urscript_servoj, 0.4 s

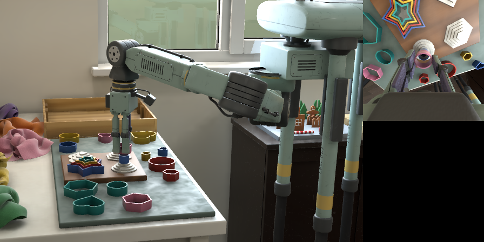R joints -62 104 74 113 -109 -98 -28, 652 24 104, 0 0 -100, -45 -89 0, 39. Torso joints 619. Base. Camera 872 1527 547, -24 -94 -24, -97 24 2
servoj([-1.0866, 1.8214, 1.2974, 1.9716, -1.9097, -1.7180, -0.4805])
rq_move(172)
set_torso([0.619])
set_base([0.000, 0.000, 0.0000])

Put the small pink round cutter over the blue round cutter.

servoj([-1.0871, 1.7942, 1.3217, 1.9941, -1.8768, -1.7019, -0.4645])
rq_move(185)
